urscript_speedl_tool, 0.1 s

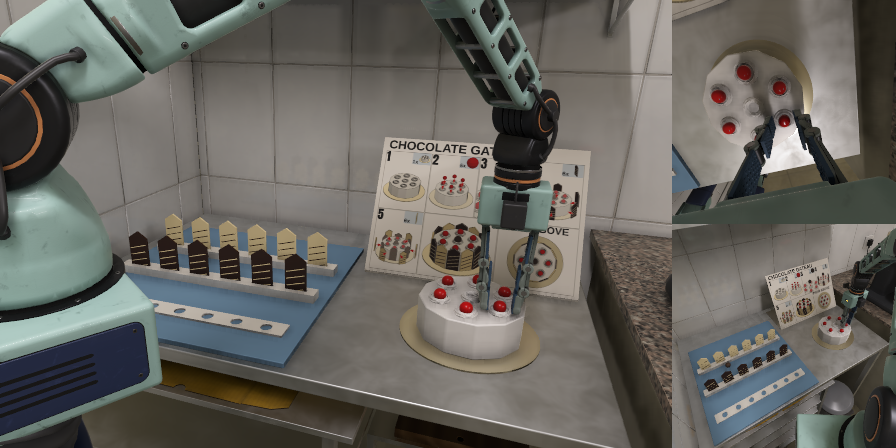R 263 359 694, 1 100 0, 95 -1 -30, 34. Base. Camera 1251, 1 33 94, 100 -2 0

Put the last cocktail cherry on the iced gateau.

speedl(in_tool([0.001, 0.001, -0.150, 0.00, 0.00, 0.00]), a=5)
rq_move(193)
set_base([0.000, 0.000, 0.00])
